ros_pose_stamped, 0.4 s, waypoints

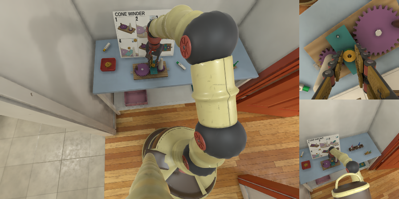R 560 307 77, -1 0 -100, 18 98 0, 25. Camera 31 207 786, 35 8 -93, 23 -97 0
pose: {position: {x: 0.5602, y: 0.3066, z: 0.0772}, orientation: {x: -0.089, y: -0.996, z: 0.001, w: 0.003}}
gripper: {position: 0.0250}

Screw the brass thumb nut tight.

pose: {position: {x: 0.5597, y: 0.3072, z: 0.0764}, orientation: {x: -0.532, y: -0.847, z: 0.000, w: 0.004}}
gripper: {position: 0.0002}
